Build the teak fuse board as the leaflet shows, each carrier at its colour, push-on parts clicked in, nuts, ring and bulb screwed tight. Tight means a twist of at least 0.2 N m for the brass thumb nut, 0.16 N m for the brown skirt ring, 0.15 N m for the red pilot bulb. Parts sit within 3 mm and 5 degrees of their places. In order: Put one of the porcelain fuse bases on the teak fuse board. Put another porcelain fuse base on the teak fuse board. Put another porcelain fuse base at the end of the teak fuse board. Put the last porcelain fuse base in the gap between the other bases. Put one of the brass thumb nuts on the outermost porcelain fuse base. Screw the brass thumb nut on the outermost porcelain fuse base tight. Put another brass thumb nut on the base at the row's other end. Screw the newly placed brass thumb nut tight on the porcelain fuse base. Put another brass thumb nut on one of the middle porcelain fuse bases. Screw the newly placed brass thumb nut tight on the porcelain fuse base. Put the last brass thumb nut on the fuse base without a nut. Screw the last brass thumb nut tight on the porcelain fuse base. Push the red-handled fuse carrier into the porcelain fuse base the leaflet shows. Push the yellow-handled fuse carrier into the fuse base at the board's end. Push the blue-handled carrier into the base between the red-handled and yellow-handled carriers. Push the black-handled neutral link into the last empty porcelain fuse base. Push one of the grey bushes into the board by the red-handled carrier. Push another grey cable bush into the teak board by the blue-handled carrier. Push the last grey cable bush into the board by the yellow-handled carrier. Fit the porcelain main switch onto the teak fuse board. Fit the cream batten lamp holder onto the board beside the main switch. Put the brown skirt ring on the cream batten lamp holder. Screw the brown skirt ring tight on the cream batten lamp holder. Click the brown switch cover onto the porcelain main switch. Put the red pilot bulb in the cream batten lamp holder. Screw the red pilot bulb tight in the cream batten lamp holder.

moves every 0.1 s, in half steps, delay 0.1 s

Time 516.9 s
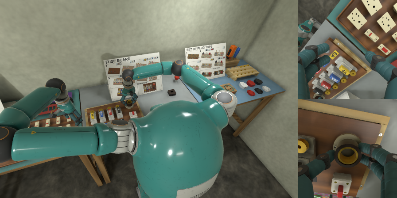C547 R475703423500600499589501546036t500472645i512526646m488526646e549632431 L406677366500600500412500547061t500540645i512461646m488462646e406602292

R501498503502622501500
R501500503502622501500
R501498503500622500500
R501498503499622502500e500490500
R503498503499622502500
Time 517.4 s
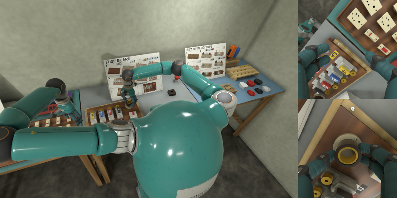C547 R475703423500600500580500440036t500472645i512526646m488526646e548631431 L406677366500600500412500547061t500540645i512461646m488462646e406602292

R503498503500620500500
R501498503500622500500
R502498501502622501500
R504498501502622501500
R502498501500624500500
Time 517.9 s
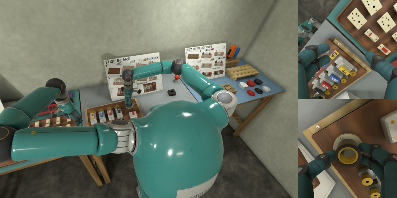C547 R475703423500600500481500402037t500473645i512526646m488526646e548630431 L406677366500600500412500547061t500540645i512461646m488462646e406602292

R502498501500616500500
R502498501500572500500
hold
R502498501500504500500
hold
